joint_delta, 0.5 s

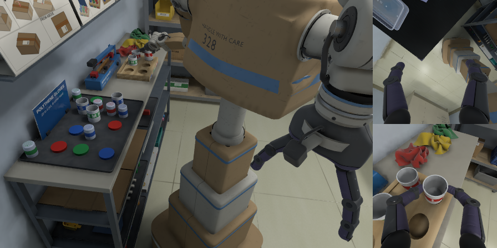R joints -37 16 71 71 4 -36 142, -166 -824 93, -27 -77 -58, -95 32 2, 44, tips 0 -30 145, 0 31 146. L joints -19 147 18 107 -58 45 -130, 348 397 419, 0 0 -100, 0 -100 0, 126, tips 0 75 146, 0 -74 147. Torso joints 660. Base. Camera 638 462 722, -53 -58 -62, -77 63 6

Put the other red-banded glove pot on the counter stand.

R518509487448517537493485t500516495i500474492 B500500500
